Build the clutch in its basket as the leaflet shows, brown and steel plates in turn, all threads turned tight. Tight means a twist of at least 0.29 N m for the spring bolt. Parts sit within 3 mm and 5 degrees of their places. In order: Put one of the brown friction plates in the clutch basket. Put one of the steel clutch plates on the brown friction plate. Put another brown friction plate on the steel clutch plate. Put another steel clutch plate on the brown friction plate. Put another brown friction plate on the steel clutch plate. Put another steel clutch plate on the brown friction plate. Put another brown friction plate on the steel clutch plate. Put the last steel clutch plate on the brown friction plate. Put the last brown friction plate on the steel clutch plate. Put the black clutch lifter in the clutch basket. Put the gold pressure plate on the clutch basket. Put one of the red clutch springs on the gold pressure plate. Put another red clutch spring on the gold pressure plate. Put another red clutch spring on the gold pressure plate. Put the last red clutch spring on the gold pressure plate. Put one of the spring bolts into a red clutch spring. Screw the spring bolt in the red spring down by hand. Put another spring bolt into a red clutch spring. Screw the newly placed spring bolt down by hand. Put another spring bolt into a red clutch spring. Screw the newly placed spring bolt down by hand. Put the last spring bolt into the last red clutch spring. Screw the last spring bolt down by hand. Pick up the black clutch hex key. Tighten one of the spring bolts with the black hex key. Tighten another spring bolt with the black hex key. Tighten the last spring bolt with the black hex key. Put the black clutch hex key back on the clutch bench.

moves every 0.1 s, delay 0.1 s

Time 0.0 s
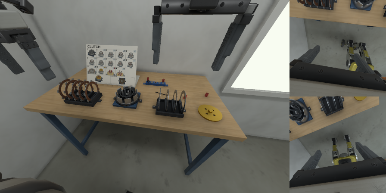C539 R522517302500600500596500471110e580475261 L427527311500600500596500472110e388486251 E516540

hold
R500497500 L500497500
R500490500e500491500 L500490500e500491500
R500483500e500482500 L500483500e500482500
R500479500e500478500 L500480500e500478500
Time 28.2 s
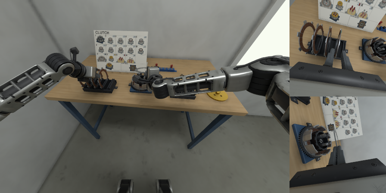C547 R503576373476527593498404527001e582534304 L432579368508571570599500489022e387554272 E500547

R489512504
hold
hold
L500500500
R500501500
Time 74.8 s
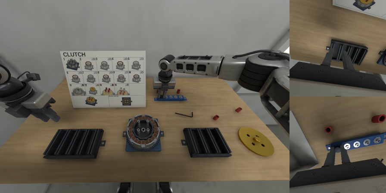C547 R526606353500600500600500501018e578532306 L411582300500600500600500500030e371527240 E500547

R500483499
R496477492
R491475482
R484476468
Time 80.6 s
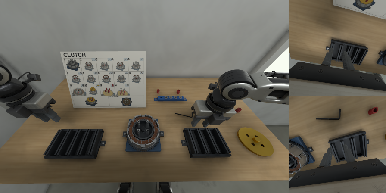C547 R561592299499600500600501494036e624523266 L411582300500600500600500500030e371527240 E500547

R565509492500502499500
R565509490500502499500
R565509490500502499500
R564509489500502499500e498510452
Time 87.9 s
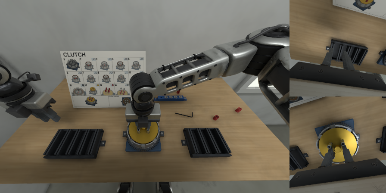C547 R500590297500600500600500501030e569518307 L411582300500600500600500500030e371527240 E500547

R500476500
R500486500
hold
R500499500
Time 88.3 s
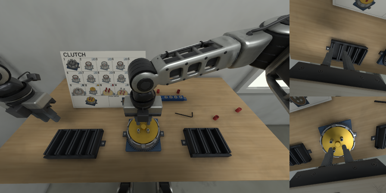C547 R500584297500600500600500501030e570515307 L411582300500600500600500500030e371527240 E500547

hold
R500500502500499500503
R504504513500493500500
R509507526500486500500e510502498
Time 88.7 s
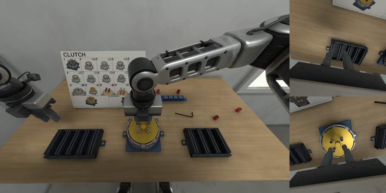C547 R500584298500600500600500503033e570515307 L411582300500600500600500500030e371527240 E500547

R514509540500479500500
R517511549500474500500
R519513553500471499500
R520513555500470499500
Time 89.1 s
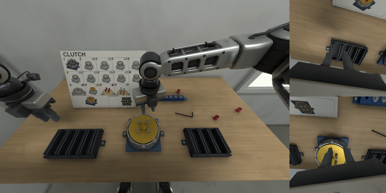C547 R507588319500600500592500540033e576519306 L411581300500600500600500500030e371527240 E500547

R519513555500470500500
R519512555501470500500e499510501
R519512555501469500500e494510502
R518513554501469500500e487510504
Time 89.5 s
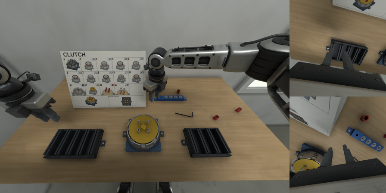C547 R514593340500600500570500571033e577524306 L411582300500600500600500500030e371527240 E500547

R517513553500470500500
R516511550501472500500
R513509540501478500500
R509506529501484500500
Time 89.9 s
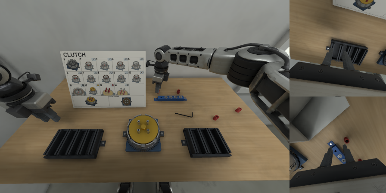C547 R522599361500600500536500593033e570529308 L411582300500600500600500500030e371527240 E500547

R503503515501491500500
R500501505
hold
hold
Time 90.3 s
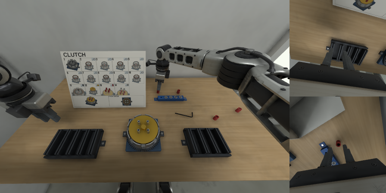C547 R524600367500600500525500597033e564532309 L411582300500600500600500500030e371527240 E500547

R500508502
R500515504
R500518502
R500515501
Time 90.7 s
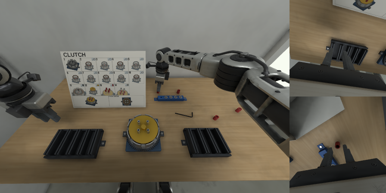C547 R524605368500600500525500597033e562535308 L411582300500600500600500500030e371527240 E500547

R500510500
R500503500500500500467
hold
hold
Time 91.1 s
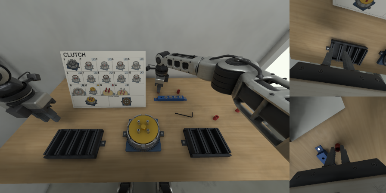C547 R524607368500600500525500597017e562536308 L411582300500600500600500500030e371527240 E500547

hold
R500499500
R500495500
R499488498500502500500
R495474486500513500500e517479500
R491463470500525500500
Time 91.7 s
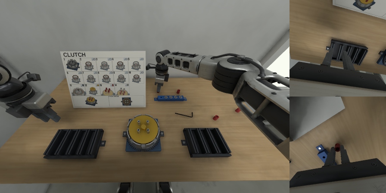C547 R524604367500600500528500596017e565532308 L411582300500600500600500500030e371527240 E500547

R487466454500532500500
R483477443499534500500
R482483438499534500500e521483494
R481484437499534500500e514483495
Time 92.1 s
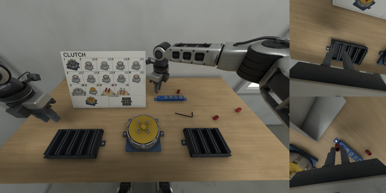C547 R517591347501600501568499573017e577523306 L411582300500600500600500500030e371527240 E500547

R481484436499534501500e508483496
R481485437499534501500e504484497
R482485439499534500500
R482487442499532500500
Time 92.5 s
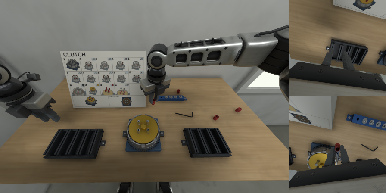C547 R510584320500600501595500532017e579515305 L411582300500600500600500500030e371527240 E500547

R485494453499524500500
R490501467499515501500
R495503483499507501500
R498502494500502500500
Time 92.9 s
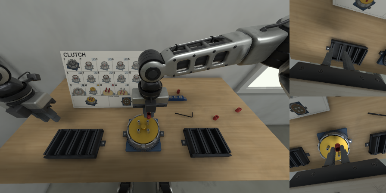C547 R505582304500600500600500503017e576514306 L411582300500600500600500500030e371527240 E500547

hold
hold
R500502499
R500505498
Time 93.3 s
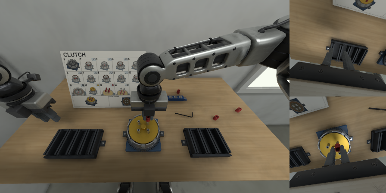C547 R504583302500600500600500501017e575514306 L411582300500600500600500500030e371527240 E500547

R499507498
R499507500
hold
R500501500
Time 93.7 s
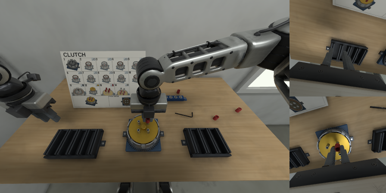C547 R504586301501600500600499501017e574516306 L411582300500600500600500500030e371527240 E500547

hold
hold
R500505500
R500509500
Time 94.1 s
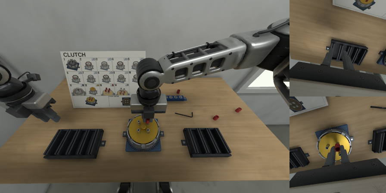C547 R504586301500600500600500501017e574516306 L411582300500600500600500500030e371527240 E500547

R500511500e499503501
R500510500e499503501
R500507500e499503501
R500503500500500500510
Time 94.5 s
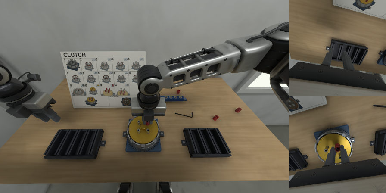C547 R504590301500600500600500501017e574518306 L411582300500600500600500500030e371527240 E500547

hold
hold
hold
R500498500
R500492500
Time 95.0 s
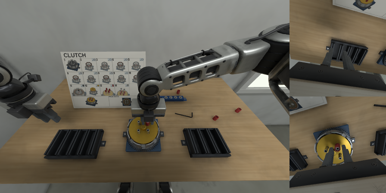C547 R504591301500600500600500501027e574518307 L411583300500600500600500500030e371527240 E500547

R500486500
R500485500
R500486500
R500492500
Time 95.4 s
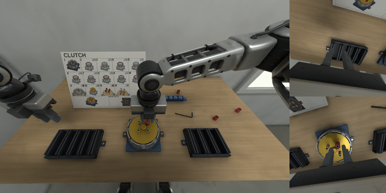C547 R504586301500600500600500501027e574516306 L411582300500600500600500500030e371527240 E500547

R500497500
hold
hold
R510503513500501500505
R521506526
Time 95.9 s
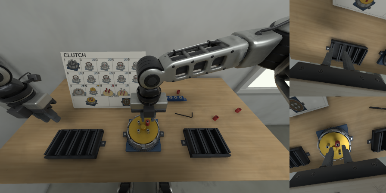C547 R504584302500600500600500501027e576515306 L411582300500600500600500500030e371527240 E500547

R532510539
R538512546e528507490
R541513549e527506489
R541512550
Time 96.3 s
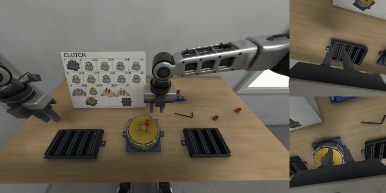C547 R518588319500600500600500500032e588518302 L411582300500600500600500500030e371527240 E500547

R541512550
R541512550
R541513550
R540513550
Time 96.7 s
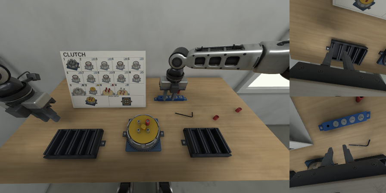C547 R536593341500600499600500500032e593523299 L411582300500600500600500500030e371527240 E500547

R540512549e494510504
R537511547e488508506
R530509538
R521507527
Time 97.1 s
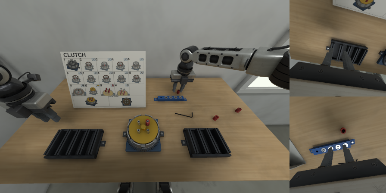C547 R553599361500600499600500500032e589527302 L411582300500600500600500500030e371527240 E500547

R510503515
hold
hold
hold
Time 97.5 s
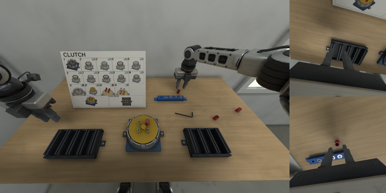C547 R557600366500600500600500500032e587529303 L411582300500600500600500500030e371527240 E500547

R500508502
R499516504
R499519503
R499515501
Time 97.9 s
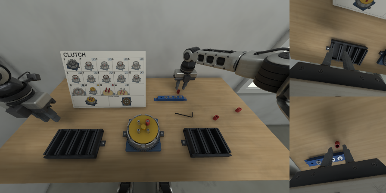C547 R557603367500600500600500500032e586531303 L411582300500600500600500500030e371527240 E500547

R500509500
R500503500500500500468
R500500500
hold
